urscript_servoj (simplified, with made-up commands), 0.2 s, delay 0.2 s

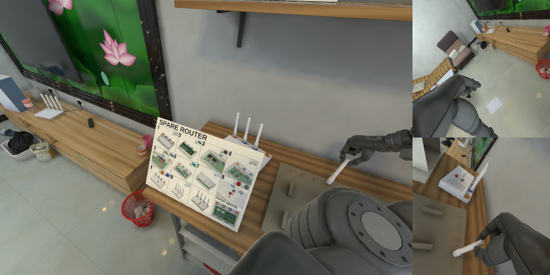R joints 99 133 -100 72 122 -66 -68, 49 -736 165, 3 0 -100, 100 -3 3, 1, tips 15 34 124, 17 56 126, 6 44 64, -9 41 57, -22 41 51. L joints 55 111 -19 125 101 -81 36, 295 417 426, 0 0 -100, -98 -17 0, 96, tips 15 12 123, 21 -106 124, 4 -106 125, -13 -107 122, -28 -104 102. Torso joints 320. Base. Head -39 40. Camera 63 -55 640, 58 -48 -66, -63 -77 1
right: servoj([1.7325, 2.3263, -1.7438, 1.2634, 2.1232, -1.1573, -1.1890])
right: rq_move(252)
right: set_thumb([0.015, 0.034, 0.124])
right: set_index([0.017, 0.056, 0.126])
right: set_middle([0.006, 0.044, 0.064])
right: set_ring([-0.009, 0.041, 0.057])
right: set_little([-0.022, 0.041, 0.051])
left: servoj([0.9537, 1.9330, -0.3241, 2.1780, 1.7588, -1.4133, 0.6250])
left: rq_move(0)
left: set_thumb([0.015, 0.012, 0.123])
left: set_index([0.021, -0.106, 0.124])
left: set_middle([0.004, -0.106, 0.125])
left: set_ring([-0.013, -0.107, 0.122])
left: set_little([-0.028, -0.104, 0.102])
set_torso([0.320])
set_base([0.000, 0.000, 0.0000])
set_head([-0.6864, 0.7004])

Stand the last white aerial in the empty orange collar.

right: servoj([1.6062, 2.3254, -1.6577, 1.4816, 2.0512, -0.9832, -0.8328])
right: rq_move(255)
right: set_thumb([0.017, 0.045, 0.121])
right: set_index([0.018, 0.045, 0.121])
right: set_middle([0.006, 0.045, 0.063])
right: set_ring([-0.010, 0.043, 0.056])
right: set_little([-0.022, 0.042, 0.050])
left: servoj([0.9515, 1.9317, -0.3226, 2.1773, 1.7579, -1.4137, 0.6255])
